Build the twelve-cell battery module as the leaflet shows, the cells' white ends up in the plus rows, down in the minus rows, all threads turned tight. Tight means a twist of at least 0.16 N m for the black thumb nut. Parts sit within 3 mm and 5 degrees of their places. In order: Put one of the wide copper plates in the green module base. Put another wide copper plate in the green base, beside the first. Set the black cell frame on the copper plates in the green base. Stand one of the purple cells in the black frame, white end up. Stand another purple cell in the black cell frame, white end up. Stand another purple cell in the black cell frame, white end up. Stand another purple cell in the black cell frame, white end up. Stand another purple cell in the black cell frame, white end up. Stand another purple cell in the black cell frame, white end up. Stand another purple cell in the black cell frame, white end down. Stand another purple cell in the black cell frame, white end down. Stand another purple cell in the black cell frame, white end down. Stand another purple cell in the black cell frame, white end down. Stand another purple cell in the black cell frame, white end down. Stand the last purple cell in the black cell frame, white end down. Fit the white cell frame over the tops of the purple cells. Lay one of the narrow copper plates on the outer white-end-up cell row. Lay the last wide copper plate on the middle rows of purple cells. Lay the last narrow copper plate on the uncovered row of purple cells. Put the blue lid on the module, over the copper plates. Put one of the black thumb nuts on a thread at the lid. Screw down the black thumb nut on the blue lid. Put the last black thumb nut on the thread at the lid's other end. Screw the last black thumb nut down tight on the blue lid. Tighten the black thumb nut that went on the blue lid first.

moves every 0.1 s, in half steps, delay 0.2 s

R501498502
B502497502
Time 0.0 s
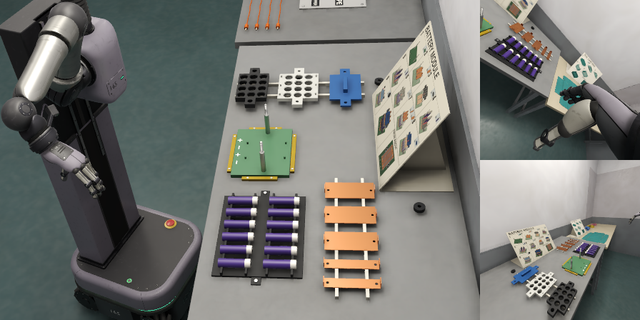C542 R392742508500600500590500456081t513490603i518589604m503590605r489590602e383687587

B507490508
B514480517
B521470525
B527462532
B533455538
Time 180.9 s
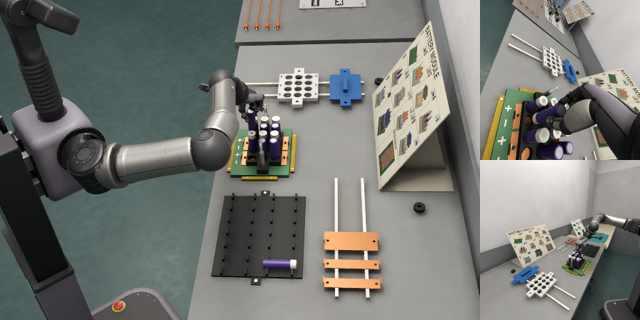C542 R483787609500600502571498570010t513523604i513553605m506538553r492536547e463734517

R497532500
R497528500
R497518500
hold
hold
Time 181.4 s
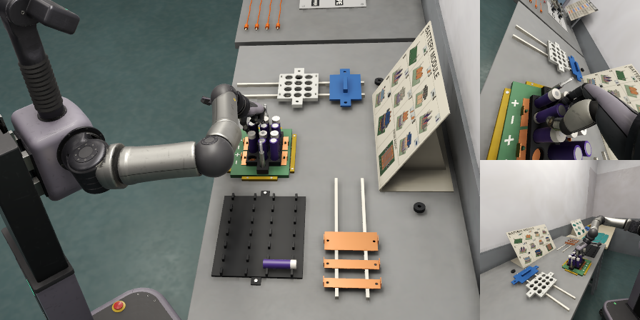C542 R482796609500600503571498570010t513523604i513553605m506538553r492536547e464738517

hold
Rt501508498i501493498
R499498501t500503499i500498499
Rt500499500i500501500
Rt500498500i500502500
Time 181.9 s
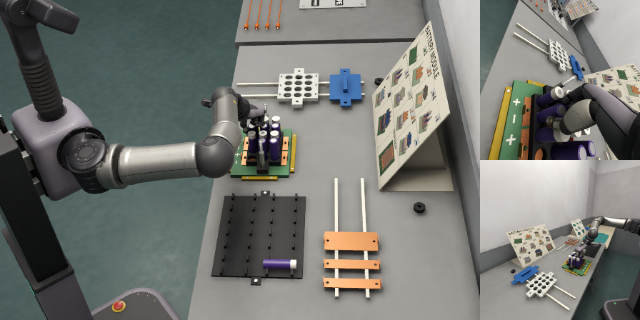C542 R482797609500600503571498570010t513523604i513554605m506538553r492536547e464738517

Rt500497500i500502500
Rt500498500
R496494501t500499500
R496478501t500501500i500501500m500499503r500499503
R497456500499500499500t500501500m500499506r500498505
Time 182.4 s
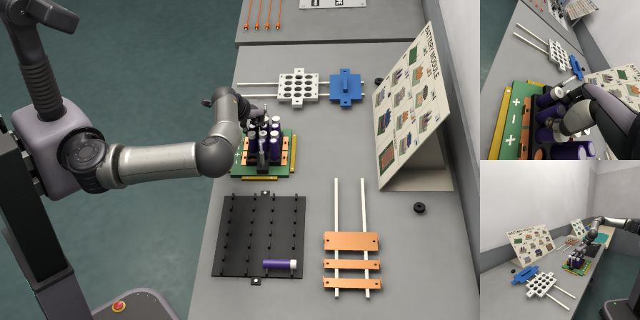C542 R483797609500600503571498570014t513520604i513556605m506538553r492536547e464738517

R500428486497498497500m500499506r500498506
R501412467496494496500m499500505
R502424432494488492500m500500502r500499503
R503450400493482487500m500500502e473498398
R504476378493478485500m500500502e463516377
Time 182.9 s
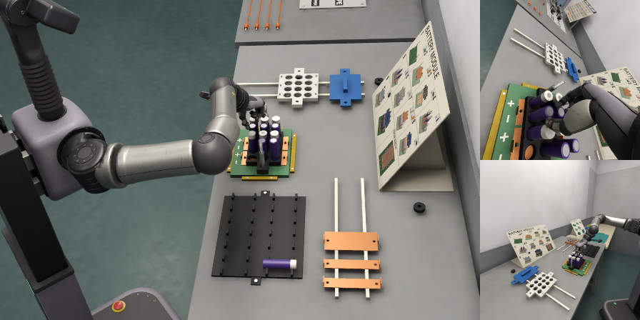C542 R483785606502600501570498572013t513521604i513558605m505537560r492534554e462732511

R506486371491478483500r500500501e453528373
R506492371491476483500e444538378
R506494371490476485500m500500501
R506498371490476485500
R507498370491478483500
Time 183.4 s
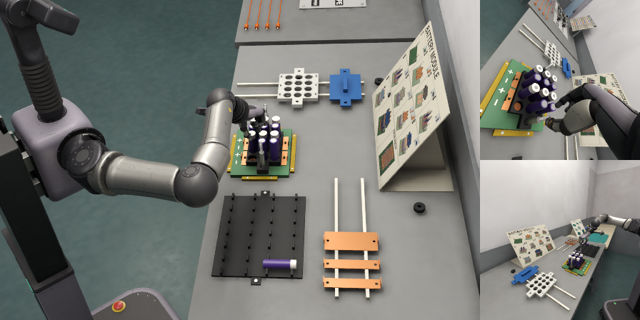C542 R485780580514599497557494582013t513521604i513558605m505536562r492534555e452738485

R507502370490478482500
R507506370490476482500
R506510371489476483500
R506512371490476485500
R506516371490476485500
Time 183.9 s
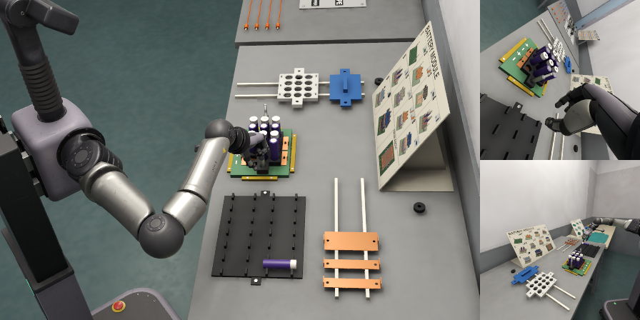C542 R487780551527596494541494591013t513521604i513558605m505536562r492534555e431750465

R509518371491476483500
R509520371490476482500
R509522371490478482500
R507530375489478483500
R506542383490478485500
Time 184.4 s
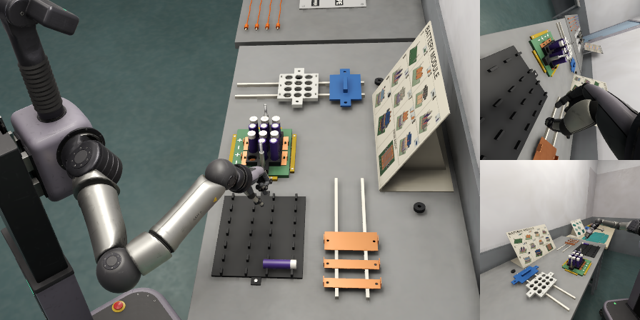C542 R489784523540591495524496597013t513521604i513558605m505536562r492534555e410760458

R506566405493482487500
R505584432494488492500
R502584463496494496500
R501570484497496497500e487518504
R500542497
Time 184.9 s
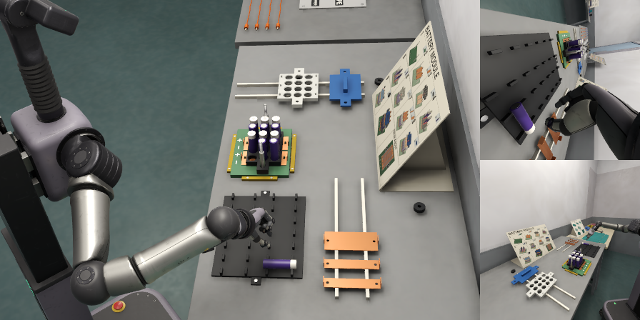C542 R491796501549587496510499599013t513521604i513558605m505536562r492534555e399766457

hold
hold
hold
hold
hold
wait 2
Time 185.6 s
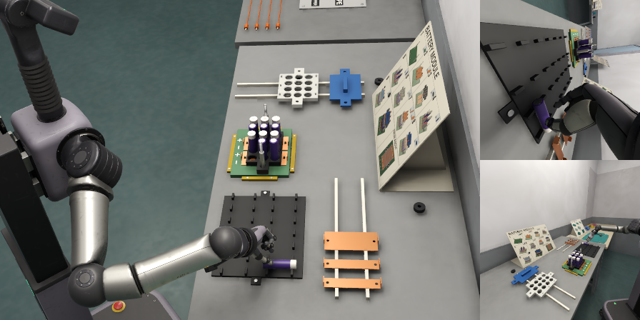C542 R491804500550586496509500600013t513521604i513558605m505536562r492534555e399768458

hold
R501500504
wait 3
R501514501t500496500i500503500
R501530501499502501500
R501542501t500497500i500503500
R499540501
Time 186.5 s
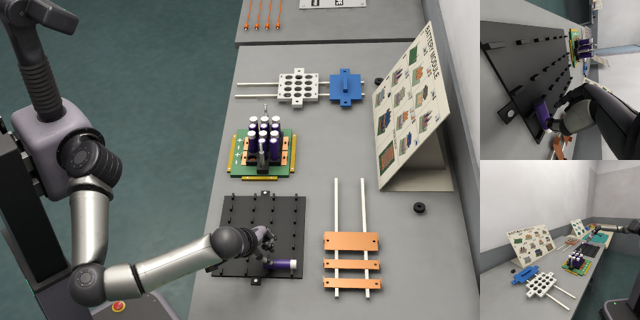C542 R491806500550587496510500600017t513519604i513560605m505536562r492534555e399768458

R499528501
R499514501
hold
hold
hold
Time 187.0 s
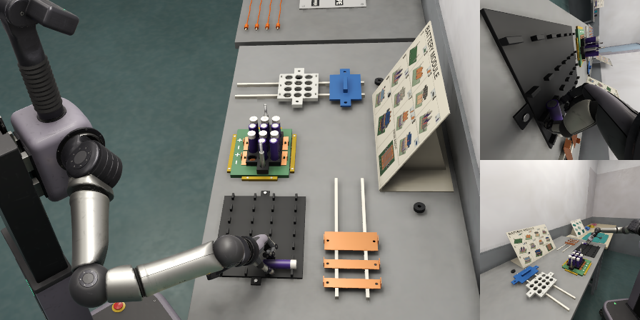C542 R491812500550587495510500599018t513518604i513561605m505536562r492534555e399768458

Rt500505500i500495500
hold
Rt500505500i500495500
Rt500504500i500494500
Rt500504500i500495500
Rt500501500i500498500
Rt500502499i500497499m500500499r500500499
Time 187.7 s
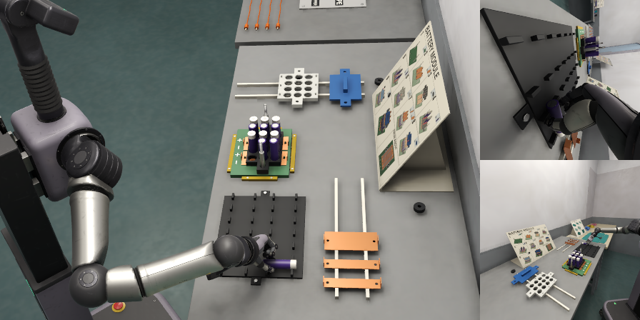C542 R491812500549587495510500599010t513523605i513555606m505536562r492534555e399768458

Rm500500498r500500498
R501492501t500505499i500495499
R507480501m500500498r500501498
R517464500
R531450500
R541446498
R548450500e547490504
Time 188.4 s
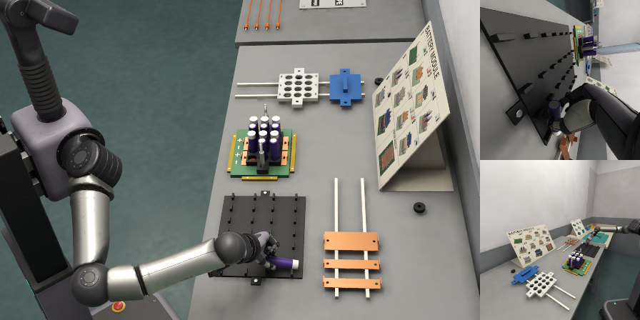C542 R493807500549587495510500599010t513523605i512554606m506537560r492535553e401767458

R541464498
R525480500
hold
hold
hold
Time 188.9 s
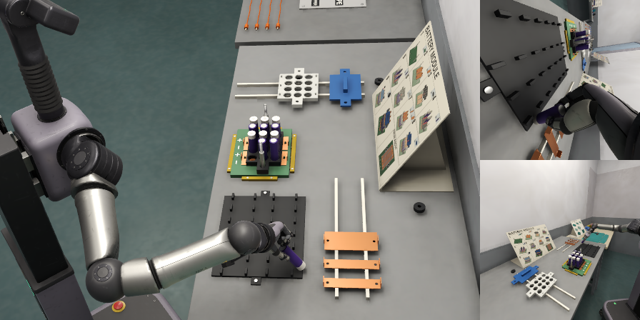C542 R501800499549587495510500599010t513523605i512554606m506537560r492535553e408765458

hold
Rt500508498i501491497m500500499r500500499
R500496503t501511497i502488496m500500497r500500498
R499478504t501512497r500500498
R497458511500502500500m500500497r500500498
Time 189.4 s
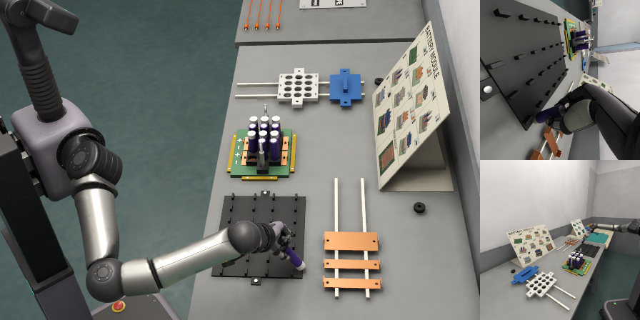C542 R501800499549587495510500599009t513523604i513553605m506537559r492535552e408765458

R491446541503508506500m500500497r500500498
R484444577506514511500r500500498
R478450608507520515500
R476454622510524518500m500501498r500501498
R476458628511526517500
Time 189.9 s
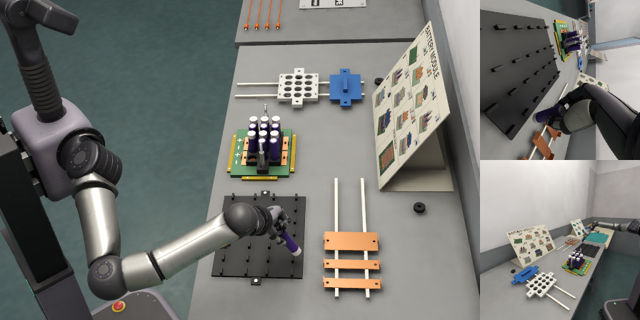C542 R499790509544589494517498599009t513523605i513553605m506537555r492535549e412761458

R474458629513526518500
R474458629511526517500
R473458628512524520500
R473460628510526518500
R473460628512526520500
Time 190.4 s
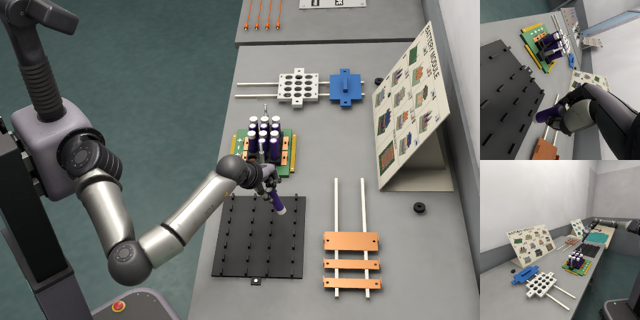C542 R493782536531595494536494593010t513523605i513553605m506538553r492536547e425753462

R473460628511526517500
R473458628511526517500
R473458628511526517500
R474458626512526520500
R474460626513526518500
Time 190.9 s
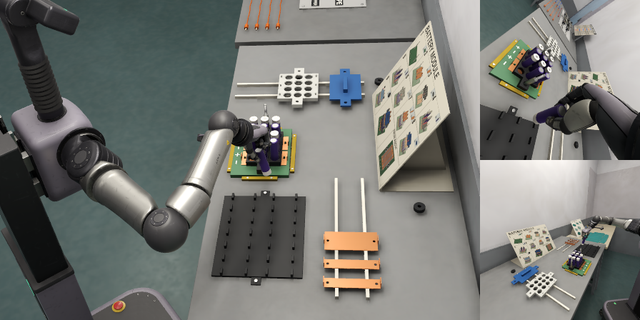C542 R487774564517599497554494584010t513523605i513553605m506538553r492536547e444741475

R474464623511524517500
R473484616511524517500
R476506602510520515500
R482532569506514511500
R492542537504508504500
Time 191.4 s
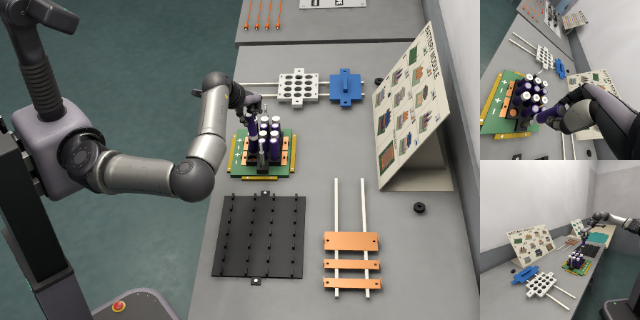C542 R482768590503600503569496572010t513523605i513553605m506538553r492536547e457729496

R496532513
R496518501
hold
hold
hold
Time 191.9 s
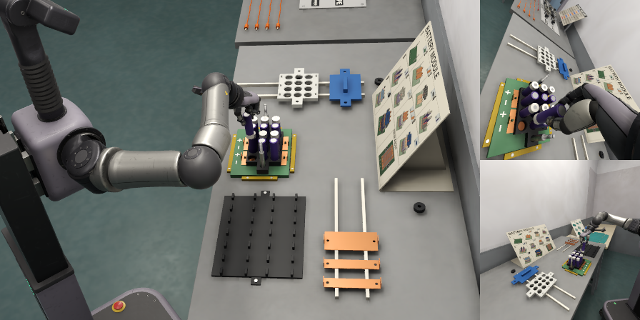C542 R480775594501600504571496570010t513523605i513553605m506538553r492536547e459730500

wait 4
R497496500
hold
hold
hold
R500506500497500506500
R501516499499500510500
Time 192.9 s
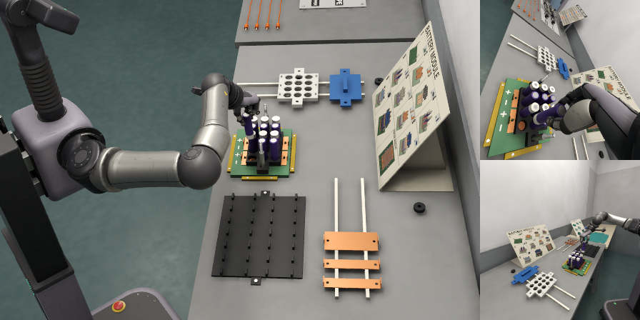C542 R480774594501600504571496570010t513523605i513553605m506538553r492536547e458730500

R503542497499500510500
R500564497e506528500
R499578499499500501500
R497578500
R497564503
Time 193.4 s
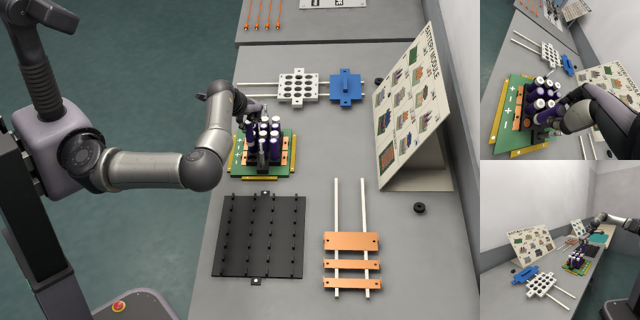C542 R481784593496600503572500570010t513523605i513553605m506538553r492536547e459733500

R496548501
R497538500
R497532500
R497522500
hold
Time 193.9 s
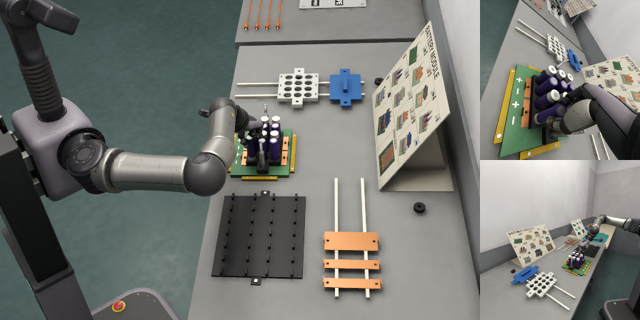C542 R481795593497600503571500570010t513523605i513553605m506538553r492536547e460737501

hold
hold
Rt500509498i501493498
Rt500503499i500497499
R499498501t500499500i500501500
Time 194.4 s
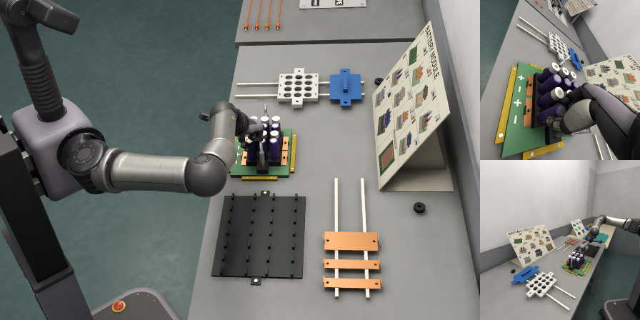C542 R481797593497600503571500570010t512523605i513553605m506538553r492536547e460737502

Rt500497500i500502500
Rt500497500i500502500
hold
Rt500499500
hold
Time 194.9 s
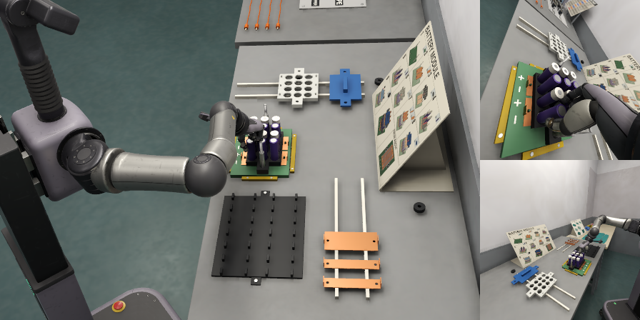C542 R481797593496600503571500570014t512520605i513556605m506538553r492536547e461737502

R499496501
R497482500
R497462500
R497436500t500501500i500501500m500499504r500499503
R499418501m500499505r500499504e493476490
R499412501r500499504e493478493
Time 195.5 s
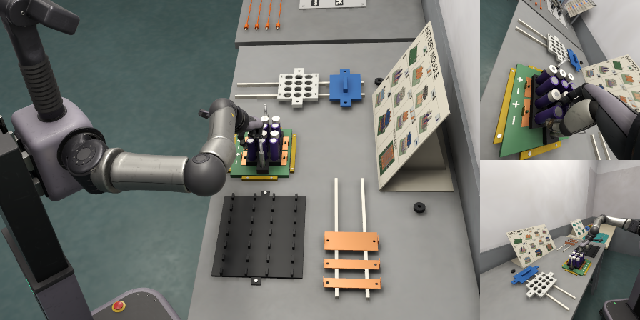C542 R481792593497600503572500570015t512520605i513557605m506537554r492535548e460735501

R499420501m500500504r500499504
R497446500m500500504r500499504
Rm500499503
Rm499500502r500500502
R499498501
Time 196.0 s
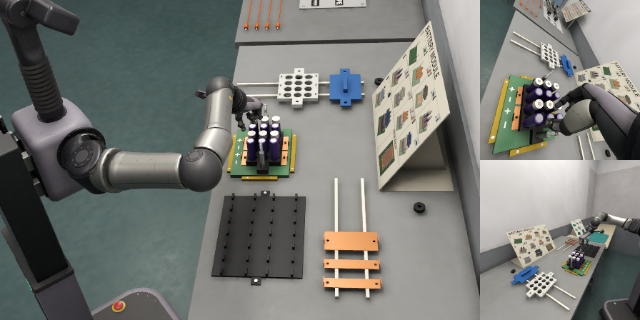C542 R481778593497600503571500570014t512521605i513558605m506536561r492533554e459731500

Rm500501501
hold
B502505497
B506514492
B511524485
B515534480
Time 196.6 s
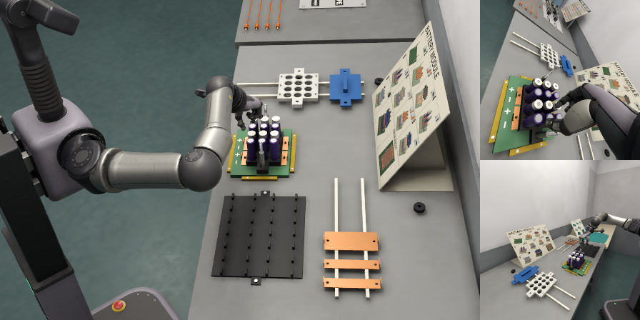C542 R481777594496600504572500569014t512521605i513558605m506537562r492534555e458731502

B519543475
B523550470
B526555466
B529560463
B530563461
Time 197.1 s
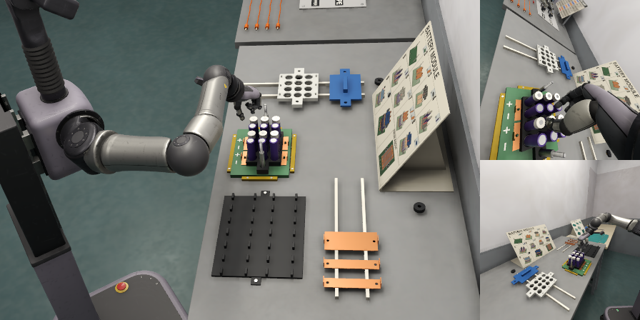C542 R481777607497600504578500562014t512521605i513558605m506537562r492534555e450731517

B531565461
B530564461
B529562462
B527558464
B525553468
